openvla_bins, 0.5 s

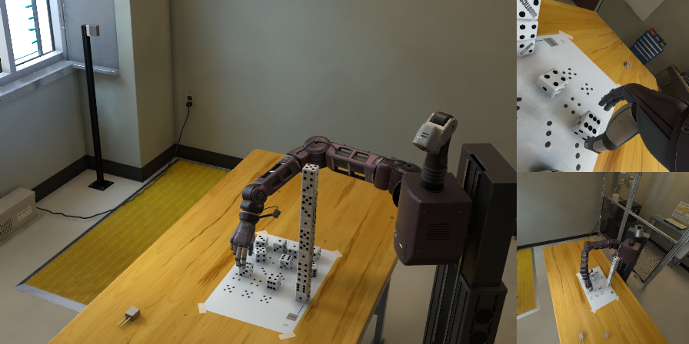R -38 270 2050, -2 88 47, -37 43 -82, 56, tips 12 5 104, 20 74 106, 6 73 105, -9 34 55, -18 33 50. Base. Camera 1261, 2 -88 -47

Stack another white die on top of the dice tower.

127 149 138 127 127 129 127 128 135 128 128 121 128 128 120 128 128 128 128 128 128 128 128 128 128
